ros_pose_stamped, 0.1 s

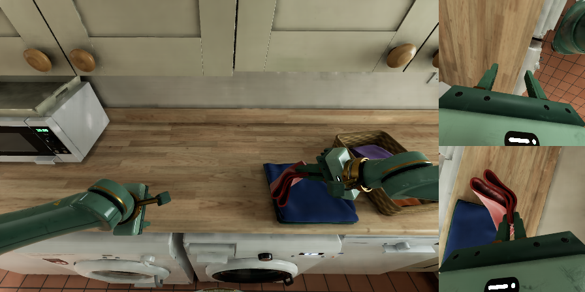R 398 -228 1174, 55 48 -69, 52 45 73, 10. L 327 205 1085, 37 0 -93, -93 0 -37, 57. Base. Head 0 46. Camera 98 0 1583, 70 0 -72, 0 -100 0
right_pose: {position: {x: 0.3983, y: -0.2277, z: 1.1740}, orientation: {x: 0.381, y: 0.836, z: 0.360, w: 0.166}}
right_gripper: {position: 0.0095}
left_pose: {position: {x: 0.3266, y: 0.2048, z: 1.0851}, orientation: {x: -0.695, y: 0.693, z: -0.134, w: 0.135}}
left_gripper: {position: 0.0571}
base: {forward: 0.0000, left: 0.0000, turn_left: 0.000}
head: {pan: 0.001, tilt: 0.799}

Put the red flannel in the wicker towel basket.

right_pose: {position: {x: 0.3986, y: -0.2277, z: 1.1736}, orientation: {x: 0.380, y: 0.837, z: 0.358, w: 0.165}}
right_gripper: {position: 0.0054}
left_pose: {position: {x: 0.3271, y: 0.2048, z: 1.0850}, orientation: {x: -0.695, y: 0.693, z: -0.134, w: 0.135}}
base: {forward: -0.0002, left: -0.0483, turn_left: 0.000}
